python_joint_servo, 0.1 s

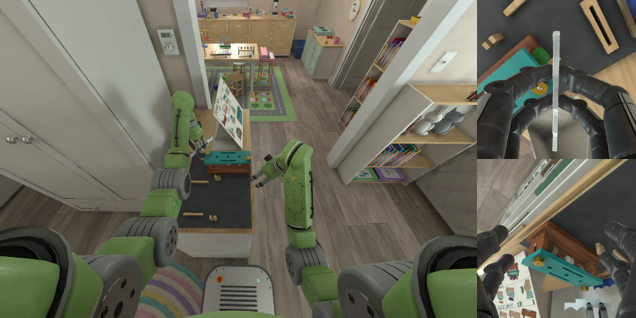R joints -6 -14 47 100 136 143 0, 505 -108 163, 34 24 -91, -71 70 -8, 100, tips 18 -58 147, 18 58 147, -18 58 147, -18 -58 147. L joints 3 37 27 51 66 -152 -65, 653 203 162, 1 -4 -100, 60 80 -3, 0, tips 18 7 146, 18 -8 146, -18 -8 146, -18 7 146. Torso joints 728. Base. Camera 121 -9 749, 62 2 -78, 2 -100 -1
right.servo_j([-0.111, -0.236, 0.824, 1.743, 2.368, 2.503, 0.000])
right.gripper.move(0.100)
right.move_thumb(0.018, -0.058, 0.147)
right.move_index(0.018, 0.058, 0.147)
right.move_middle(-0.018, 0.058, 0.147)
right.move_ring(-0.018, -0.058, 0.147)
left.servo_j([0.044, 0.649, 0.474, 0.883, 1.156, -2.645, -1.139])
left.gripper.move(0.000)
left.move_thumb(0.018, 0.007, 0.146)
left.move_index(0.018, -0.008, 0.146)
left.move_middle(-0.018, -0.008, 0.146)
left.move_ring(-0.018, 0.007, 0.146)
torso.move(0.728)
base.move(0.000, 0.000, 0.000)

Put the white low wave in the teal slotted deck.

right.move_thumb(0.018, -0.057, 0.147)
right.move_index(0.018, 0.059, 0.147)
left.servo_j([-0.025, 0.694, 0.415, 0.900, 1.179, -2.639, -1.388])
left.move_thumb(0.018, -0.021, 0.127)
left.move_index(0.018, 0.032, 0.116)
left.move_middle(-0.018, 0.031, 0.117)
left.move_ring(-0.018, -0.032, 0.117)
